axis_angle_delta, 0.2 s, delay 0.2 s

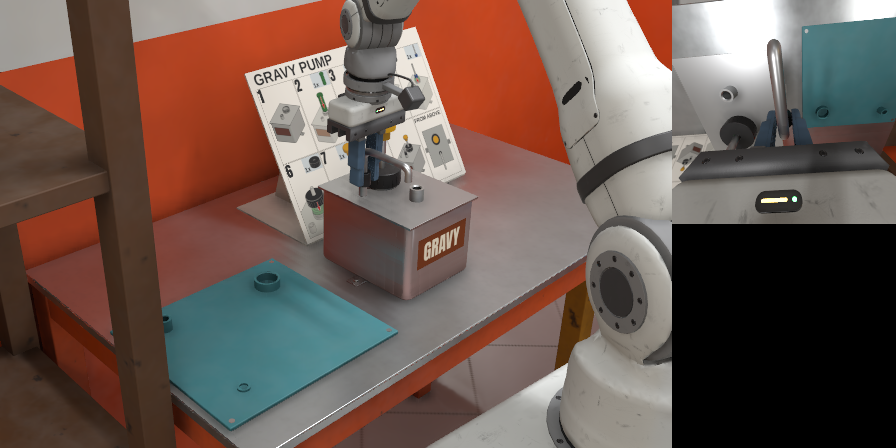R 636 -163 951, 3 1 -100, -10 100 0, 20. Base. Camera -231 581 1480, 69 -55 -47, -62 -78 1

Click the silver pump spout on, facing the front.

position: -2.0 -8.0 0.7; rotation: -0.31 0.92 -0.23 1.4; gripper: 1.3
base: 0.0 0.0 0.0
